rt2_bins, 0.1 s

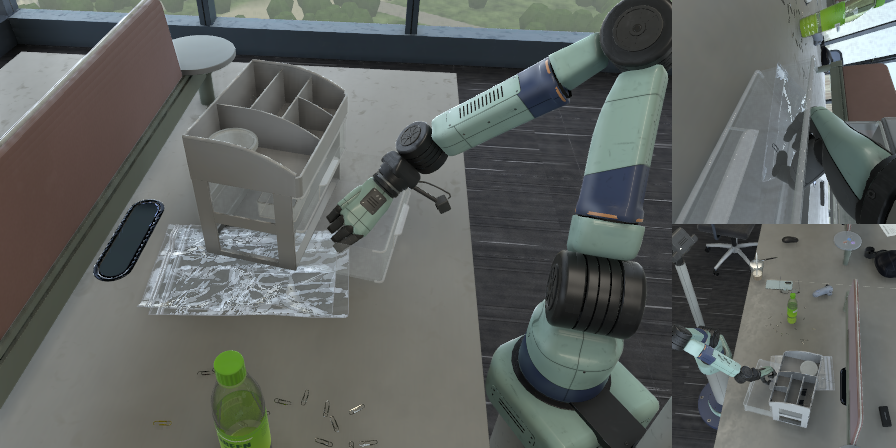R 396 240 22, 44 36 -83, -59 81 4, 7, tips 18 31 106, 18 63 108, 6 43 74, -10 40 66, -22 39 60. Camera -328 595 776, 68 -32 -66, -43 -90 0

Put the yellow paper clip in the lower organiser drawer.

0 128 128 140 128 128 128 237 128 128 128 128 128 128 128 128 128 128 128 128 128 128 128
